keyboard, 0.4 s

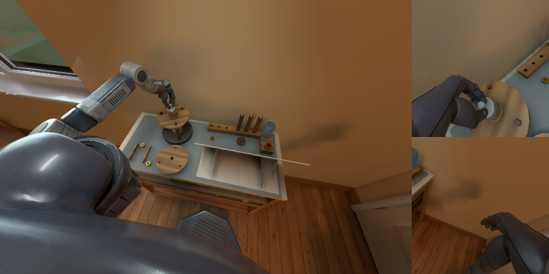R 666 424 35, 0 100 0, 39 0 92, 96, tips 15 -12 123, 21 106 124, 4 106 125, -13 107 122, -28 104 102. L -184 481 532, 6 99 -13, -36 -10 -93, 5, tips 15 -37 124, 24 -58 125, 6 -57 124, -10 -43 56, -22 -41 51. Base. Head 23 55. Camera 725, 0 82 57, 100 0 0

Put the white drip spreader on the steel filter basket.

L> r2 x5 thumb 0 1 0
